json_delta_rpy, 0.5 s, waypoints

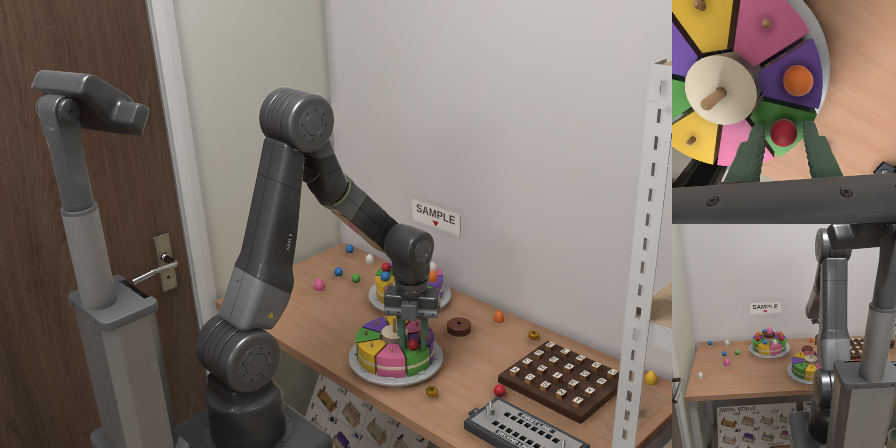R 444 -72 83, 0 0 -100, 57 -82 0, 34. Base. Camera -555 -1050 999, 58 70 -41, 75 -66 -7

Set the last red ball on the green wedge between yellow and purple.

{"arm": {"position": {"x": 20.1, "y": -51.9, "z": 30.6}, "rotation": {"roll": 0.0, "pitch": -0.1, "yaw": -8.4}, "grip": 0.36}}
